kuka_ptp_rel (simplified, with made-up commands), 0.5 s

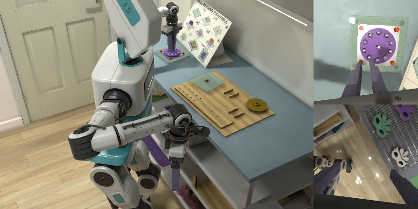R joints 6 110 11 119 116 -94 31, 323 -392 197, 0 0 -100, 0 -100 0, 128. L joints 97 123 -89 90 -94 97 -69, 136 694 73, 0 0 -100, 58 81 0, 19. Torso joints 359. Base. Camera 428 -1289 1194, -15 78 -61, 98 18 -2

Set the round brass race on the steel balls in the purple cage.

R: PTP_REL {A1 -0.02, A2 -0.14, A3 -0.16, A4 0.22, A5 -0.22, A6 0.16, A7 0.14}
L: PTP_REL {A1 1.95, A2 -9.18, A3 -2.96, A4 10.84, A5 1.93, A6 -0.06, A7 14.27}
L: GRIP(39.5)
SET_torso({t1 1.9})
